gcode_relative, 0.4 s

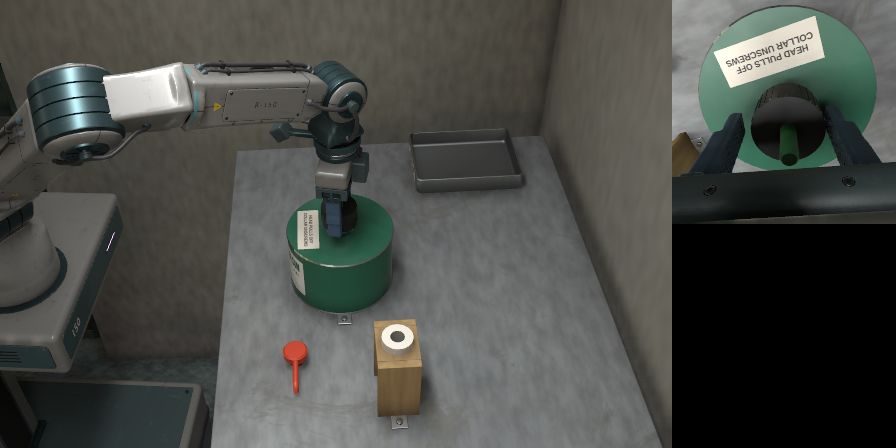R 597 59 152, 0 0 -100, 12 99 0, 69. Camera 687 -872 993, -8 73 -68, 100 7 -3

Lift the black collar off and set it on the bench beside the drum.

G91 G1 X0.2 Y2.9 Z-1.5 A0.1 B0.0 C-46.6 S68.9
